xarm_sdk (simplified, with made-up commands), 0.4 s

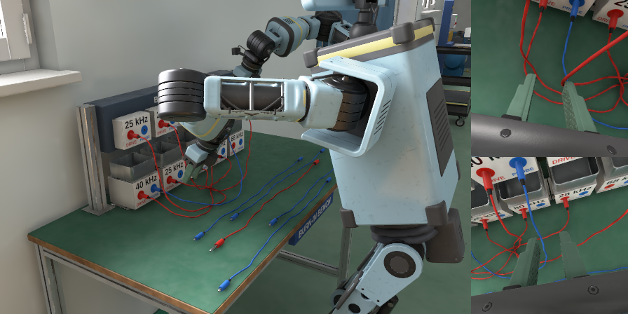R 524 -115 303, 47 -2 -88, -3 -100 0, 26. L 479 213 132, 47 2 -88, 4 -100 0, 34. Base. Camera -240 1129 624, 49 -80 -35, -85 -52 0
right.set_servo_cartesian([523.6, -115.5, 303.1, 179.8, -28.2, -1.6])
right.set_gripper_position(199)
left.set_servo_cartesian([479.4, 213.2, 131.8, 179.9, -28.3, 2.2])
left.set_gripper_position(264)
base.move(0.0, 0.0, 0.0)

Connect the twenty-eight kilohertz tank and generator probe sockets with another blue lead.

right.set_servo_cartesian([494.0, -166.6, 266.8, 179.5, -28.0, -16.2])
right.set_gripper_position(260)
left.set_servo_cartesian([453.0, 230.0, 131.1, 180.6, -27.6, 16.7])
left.set_gripper_position(263)
base.move(0.1, 0.0, 0.0)
